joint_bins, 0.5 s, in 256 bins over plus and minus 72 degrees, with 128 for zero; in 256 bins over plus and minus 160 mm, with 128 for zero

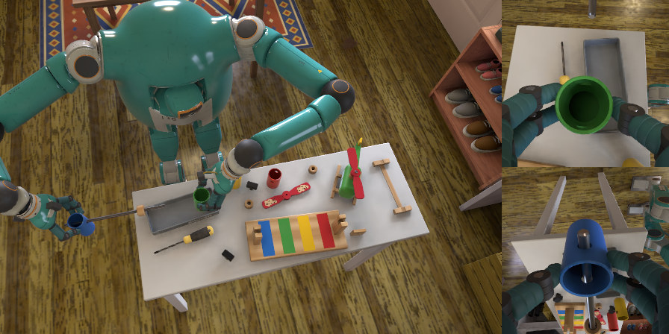R joints 45 74 -12 100 101 -99 -146, 440 -339 216, 2 37 -93, -100 3 -1, 36, tips 0 -27 145, 12 26 146, -12 26 146. L joints 94 59 -70 110 -76 58 -110, 441 13 225, 3 -54 -84, -100 -2 -2, 38, tips 0 27 145, 12 -27 146, -12 -28 146. Torso joints 467. Base. Camera 853 -1 1238, -42 15 -90, 23 97 6

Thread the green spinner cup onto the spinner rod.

136 121 122 136 125 129 143 43 128 128 128 128 128 128 128 128 128 128 128 128 128 128 128 128 46 128 128 128 128 128 128 128 128 128 128 128 128 128
